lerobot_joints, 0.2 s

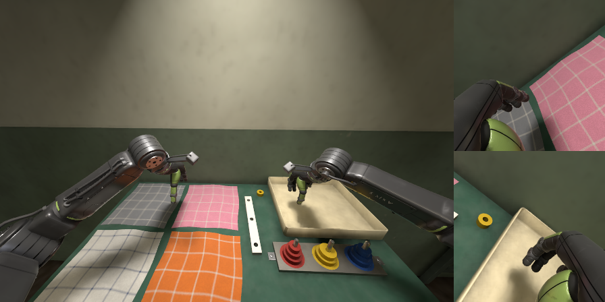R joints 84 51 -73 100 -118 77 -132, 563 -238 913, 0 1 -100, 100 2 0, 51, tips 15 13 125, 24 80 125, 6 80 125, -10 40 66, -21 39 60. L joints 73 41 -51 106 53 -98 49, 534 189 952, 0 0 -100, -100 0 0, 96, tips 15 12 123, 21 -106 124, 4 -106 125, -13 -107 122, -28 -104 102. Torso joints 307. Base. Camera 114 3 1307, 90 4 -44, 4 -100 0
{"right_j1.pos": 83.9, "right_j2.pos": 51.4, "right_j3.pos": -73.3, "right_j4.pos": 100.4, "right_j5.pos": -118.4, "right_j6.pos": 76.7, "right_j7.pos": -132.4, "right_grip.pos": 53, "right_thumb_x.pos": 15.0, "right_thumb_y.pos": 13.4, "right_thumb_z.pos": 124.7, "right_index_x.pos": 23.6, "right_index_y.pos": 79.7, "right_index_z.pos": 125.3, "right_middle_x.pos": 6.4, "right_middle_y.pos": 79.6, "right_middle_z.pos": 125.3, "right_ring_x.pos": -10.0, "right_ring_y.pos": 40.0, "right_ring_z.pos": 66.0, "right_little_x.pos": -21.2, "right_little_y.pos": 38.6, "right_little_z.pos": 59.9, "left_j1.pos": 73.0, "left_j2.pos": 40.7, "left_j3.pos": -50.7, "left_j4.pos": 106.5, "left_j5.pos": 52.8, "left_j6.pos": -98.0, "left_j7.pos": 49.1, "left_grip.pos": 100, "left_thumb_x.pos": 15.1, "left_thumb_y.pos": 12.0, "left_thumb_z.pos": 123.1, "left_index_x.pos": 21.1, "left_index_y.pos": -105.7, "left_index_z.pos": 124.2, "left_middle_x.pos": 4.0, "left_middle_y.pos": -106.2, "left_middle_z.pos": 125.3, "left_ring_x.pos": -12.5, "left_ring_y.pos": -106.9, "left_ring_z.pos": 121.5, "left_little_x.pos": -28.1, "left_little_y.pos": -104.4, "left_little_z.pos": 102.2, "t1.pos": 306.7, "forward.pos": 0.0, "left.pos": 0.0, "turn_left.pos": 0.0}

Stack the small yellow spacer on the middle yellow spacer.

{"right_j1.pos": 84.3, "right_j2.pos": 47.2, "right_j3.pos": -73.7, "right_j4.pos": 95.3, "right_j5.pos": -118.2, "right_j6.pos": 75.5, "right_j7.pos": -135.2, "right_grip.pos": 47, "right_thumb_x.pos": 14.9, "right_thumb_y.pos": 15.7, "right_thumb_z.pos": 124.7, "right_index_x.pos": 23.6, "right_index_y.pos": 77.0, "right_index_z.pos": 125.3, "right_middle_x.pos": 6.4, "right_middle_y.pos": 77.1, "right_middle_z.pos": 125.2, "right_ring_x.pos": -10.0, "right_ring_y.pos": 39.9, "right_ring_z.pos": 65.9, "right_little_x.pos": -20.9, "right_little_y.pos": 38.6, "right_little_z.pos": 59.9, "left_j1.pos": 73.0, "left_j2.pos": 40.7, "left_j3.pos": -50.7, "left_j4.pos": 106.5, "left_j5.pos": 52.8, "left_j6.pos": -98.0, "left_j7.pos": 49.1, "left_grip.pos": 100, "left_thumb_x.pos": 15.1, "left_thumb_y.pos": 12.0, "left_thumb_z.pos": 123.1, "left_index_x.pos": 21.1, "left_index_y.pos": -105.7, "left_index_z.pos": 124.2, "left_middle_x.pos": 4.0, "left_middle_y.pos": -106.2, "left_middle_z.pos": 125.3, "left_ring_x.pos": -12.5, "left_ring_y.pos": -106.9, "left_ring_z.pos": 121.5, "left_little_x.pos": -28.1, "left_little_y.pos": -104.4, "left_little_z.pos": 102.2, "t1.pos": 306.7, "forward.pos": -0.3, "left.pos": -0.1, "turn_left.pos": 0.0}
